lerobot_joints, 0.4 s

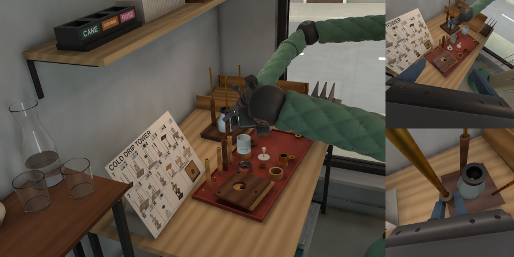R joints 81 31 -100 94 -145 80 -79, 924 -120 127, 64 -30 -71, -43 -90 0, 21. L joints 92 77 -83 95 134 -72 -63, 760 486 431, 17 -75 -64, -97 -22 0, 110. Torso joints 762. Camera 710 1385 927, 21 -85 -49, -98 -20 -9
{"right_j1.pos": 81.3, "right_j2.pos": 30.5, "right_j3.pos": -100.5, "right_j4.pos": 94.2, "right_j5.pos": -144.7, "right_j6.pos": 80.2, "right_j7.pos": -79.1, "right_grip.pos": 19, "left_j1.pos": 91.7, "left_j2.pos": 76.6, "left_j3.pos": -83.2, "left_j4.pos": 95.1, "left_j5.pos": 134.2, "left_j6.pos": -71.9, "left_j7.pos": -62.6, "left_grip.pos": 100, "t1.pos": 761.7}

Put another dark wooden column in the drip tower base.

{"right_j1.pos": 81.2, "right_j2.pos": 30.5, "right_j3.pos": -100.5, "right_j4.pos": 94.0, "right_j5.pos": -144.6, "right_j6.pos": 80.1, "right_j7.pos": -79.2, "right_grip.pos": 10, "left_j1.pos": 91.7, "left_j2.pos": 76.5, "left_j3.pos": -83.2, "left_j4.pos": 95.1, "left_j5.pos": 134.2, "left_j6.pos": -71.9, "left_j7.pos": -62.6, "left_grip.pos": 100, "t1.pos": 761.6}
